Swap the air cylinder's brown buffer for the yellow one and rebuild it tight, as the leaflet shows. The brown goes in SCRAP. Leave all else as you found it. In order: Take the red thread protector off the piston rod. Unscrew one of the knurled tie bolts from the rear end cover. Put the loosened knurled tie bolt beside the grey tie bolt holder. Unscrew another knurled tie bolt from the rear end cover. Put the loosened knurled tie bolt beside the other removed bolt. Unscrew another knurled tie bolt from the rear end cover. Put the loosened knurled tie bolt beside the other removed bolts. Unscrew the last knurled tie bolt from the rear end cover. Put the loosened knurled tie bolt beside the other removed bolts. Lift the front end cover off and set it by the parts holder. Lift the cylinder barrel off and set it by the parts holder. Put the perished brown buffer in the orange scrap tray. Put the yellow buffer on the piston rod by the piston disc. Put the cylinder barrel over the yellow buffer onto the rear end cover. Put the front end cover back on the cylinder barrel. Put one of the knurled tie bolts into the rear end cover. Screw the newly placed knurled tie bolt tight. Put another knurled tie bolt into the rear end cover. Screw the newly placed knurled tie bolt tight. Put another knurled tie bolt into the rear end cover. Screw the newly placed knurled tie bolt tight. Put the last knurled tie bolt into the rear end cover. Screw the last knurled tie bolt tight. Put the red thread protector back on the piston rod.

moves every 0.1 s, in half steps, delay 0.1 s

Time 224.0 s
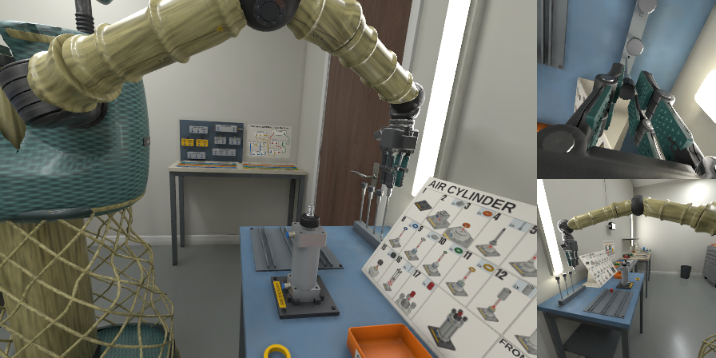C513 R593536425500600500599500513017e495448364

R498516499
R499512502
hold
R499498502
hold
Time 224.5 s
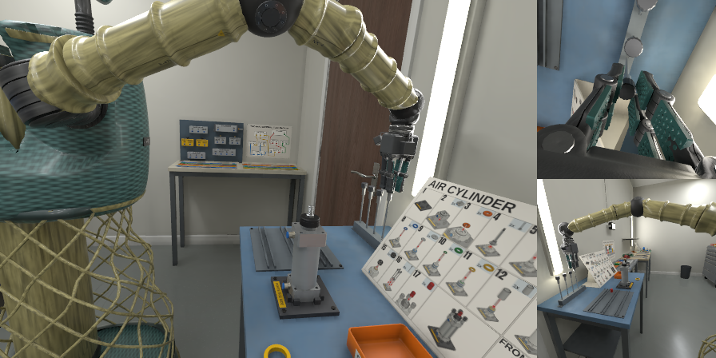C513 R594539425500600500599500513017e496450364

hold
R500514500
R498530499
R494530498
R492520497
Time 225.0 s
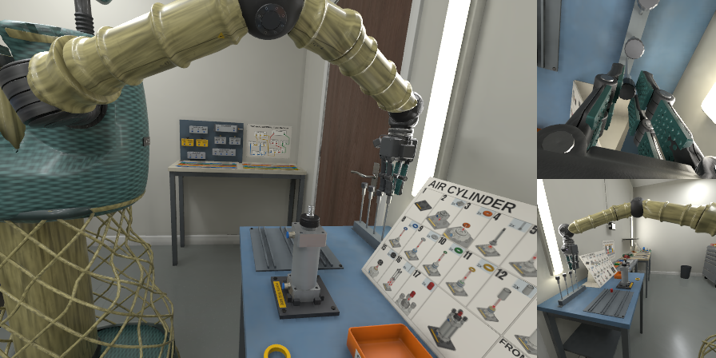C513 R593542425500600500599500513017e496452364

R494508498
R496502499
hold
hold
R499502502500500503519
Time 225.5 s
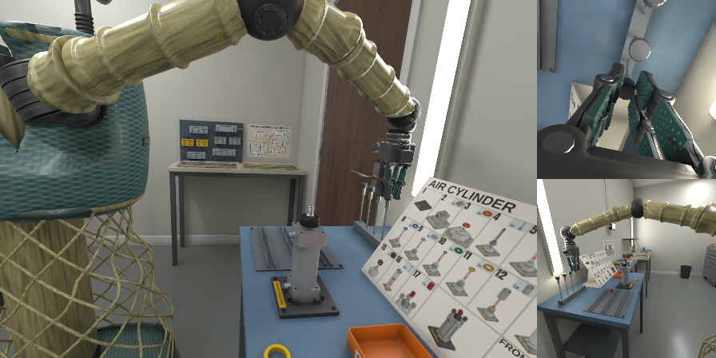C513 R593545424501600500599499513017e496452362

hold
R499502502
hold
R499496502
R499480502
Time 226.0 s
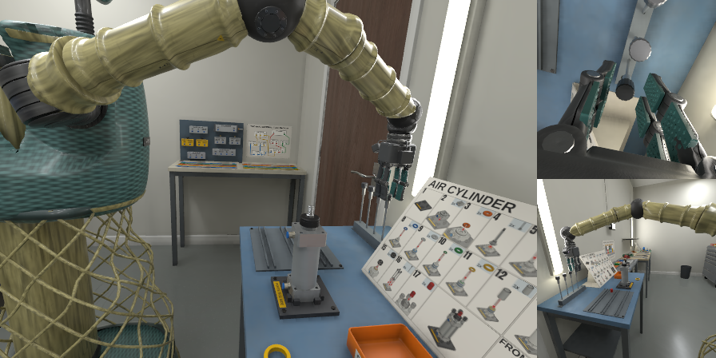C513 R593545424500600500599500513036e496453362

R498460499
R486440489500492500500
R470428476500482500507
R448446459500466500500e463456437
R431474443500454500509
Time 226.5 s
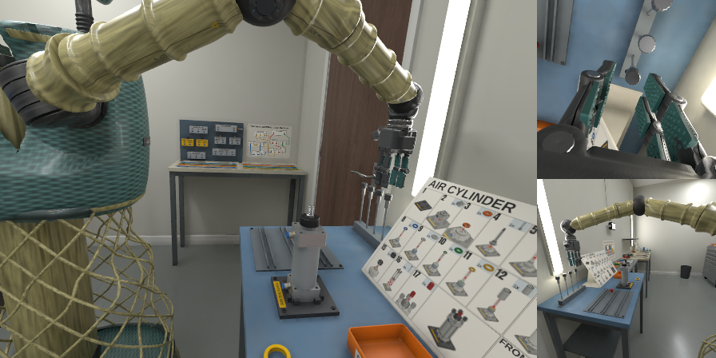C513 R588532421501600500597499522044e490444354

R421494435499450502500
R418498433499448502505
R420500434499446502500
R418498436502448501505
R418498436500448503500
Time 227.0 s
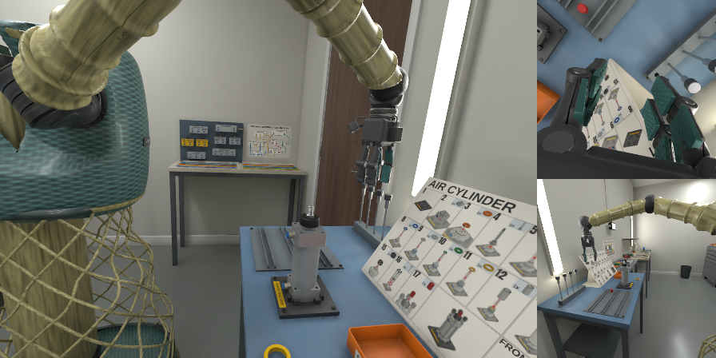C513 R569530405501600500579499562054e479441332

R420500434499448502505
R420500434499446502500
R418500436499448502505
R420500434499448502500
R418500433500448503505
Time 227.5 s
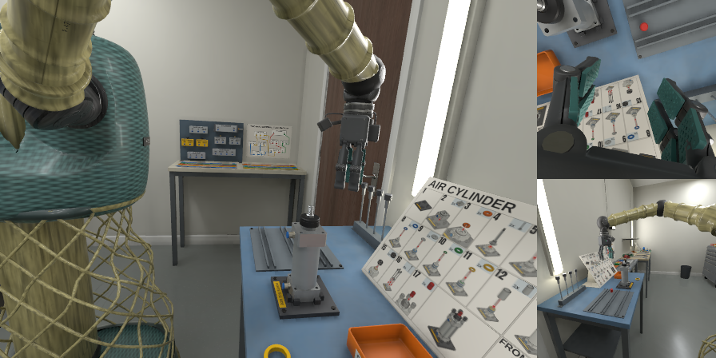C513 R547530388501600500540499592070e462445307

R418500433500448503500
R421504438499450502500
R437528450499458502500
R456552465499470502500
R478558483498484503500
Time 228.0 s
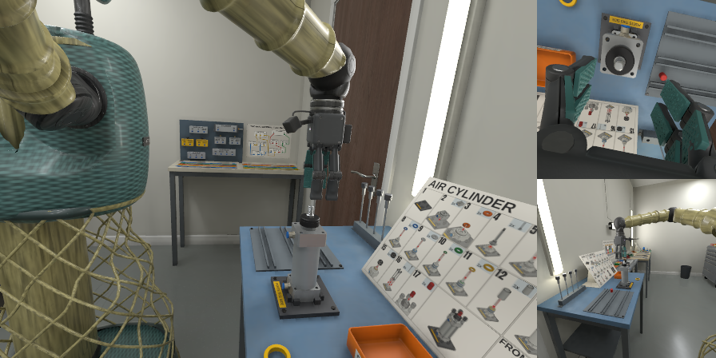C513 R526533371501600501494499600075e442455287

R494548495499496502503
R499528502
R498512503
R499504502
R500504500
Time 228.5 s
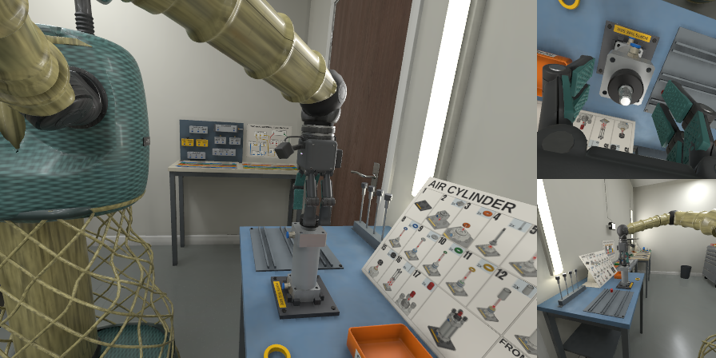C513 R523543369500600500488500599078e441459285

hold
hold
hold
R500514503
R503528502500498500500
